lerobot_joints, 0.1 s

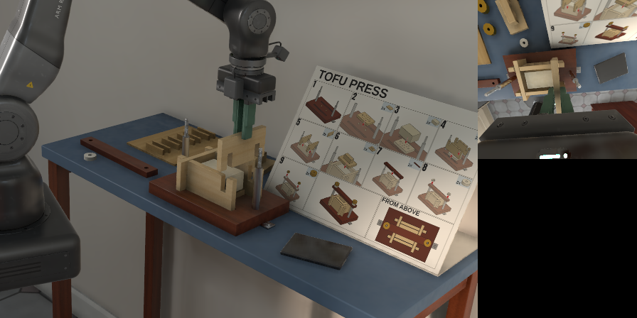R joints 0 28 92 0 59 -20, 506 -68 175, 1 0 -100, 35 -94 0, 11. Torso joints 499. Camera -157 -1283 698, 44 81 -39, 89 -45 7
{"j1.pos": 0.3, "j2.pos": 27.9, "j3.pos": 92.2, "j4.pos": -0.1, "j5.pos": 59.5, "j6.pos": -20.4, "grip.pos": 10, "t1.pos": 498.9}

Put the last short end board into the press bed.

{"j1.pos": 0.3, "j2.pos": 28.7, "j3.pos": 92.6, "j4.pos": -0.2, "j5.pos": 58.5, "j6.pos": -20.2, "grip.pos": 0, "t1.pos": 499.0}
